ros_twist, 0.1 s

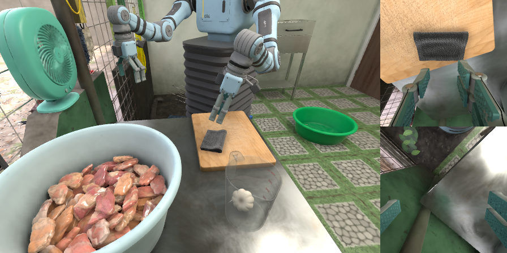R 527 -114 203, 0 0 -100, 0 100 0, 120. L 472 288 146, 14 -27 -95, 91 41 2, 43. Camera 967 597 463, -63 -56 -54, -65 76 -3

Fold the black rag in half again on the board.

right_twist: {linear: {x: 0.000, y: 0.000, z: 0.000}, angular: {x: 0.00, y: 0.00, z: 0.00}}
right_gripper: {position: 0.120}
left_twist: {linear: {x: 0.000, y: 0.000, z: 0.000}, angular: {x: 0.00, y: 0.00, z: 0.00}}
left_gripper: {position: 0.044}
